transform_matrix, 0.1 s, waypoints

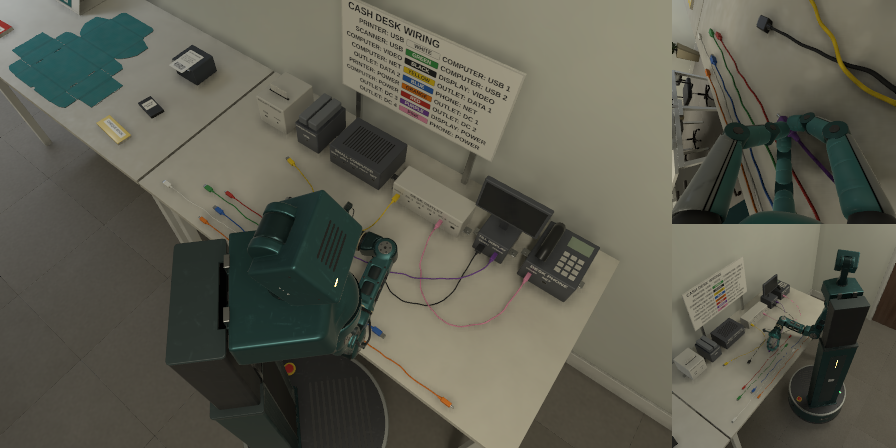R 88 420 26, -60 43 -67, 54 -39 -74, 2, tips 0 -2 146, 11 7 151, -11 6 151. Base. Camera 83 -327 1292, 4 53 -85, 99 -12 -3
matrix: 0.582 0.545 -0.603 0.088 0.813 -0.392 0.431 0.420 -0.002 -0.741 -0.671 0.026; gripper: 0.002; thumb: 0.000 -0.002 0.146; index: 0.011 0.007 0.151; middle: -0.011 0.006 0.151
base: 0.000 0.000 0.000

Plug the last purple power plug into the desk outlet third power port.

matrix: 0.582 0.545 -0.604 0.088 0.813 -0.391 0.431 0.419 -0.001 -0.742 -0.671 0.052; thumb: 0.000 0.001 0.144; index: -0.013 -0.005 0.134; middle: 0.013 -0.006 0.134
base: 0.002 0.000 0.000
